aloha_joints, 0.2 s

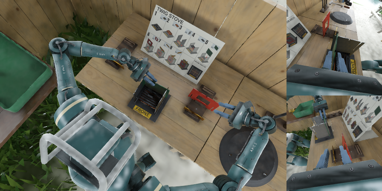R joints 84 38 -71 55 -48 93 -80, 561 -176 218, -17 80 -57, 98 21 0, 34. L joints 91 71 -100 118 -56 35 -47, 437 146 153, 25 -79 -56, -95 -30 0, 15. Torso joints 358. Base. Camera 131 -109 1122, 21 23 -95, 75 -66 1
[1.588, 1.239, -1.737, 2.062, -0.980, 0.614, -0.823, 0.14, 1.461, 0.657, -1.235, 0.963, -0.838, 1.619, -1.403, 0.31, 0.358, 0.000, 0.000, 0.000]

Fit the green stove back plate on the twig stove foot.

[1.589, 1.245, -1.735, 2.068, -0.983, 0.604, -0.818, 0.31, 1.459, 0.540, -1.247, 0.807, -0.863, 1.627, -1.468, 0.31, 0.358, 0.000, 0.000, 0.000]
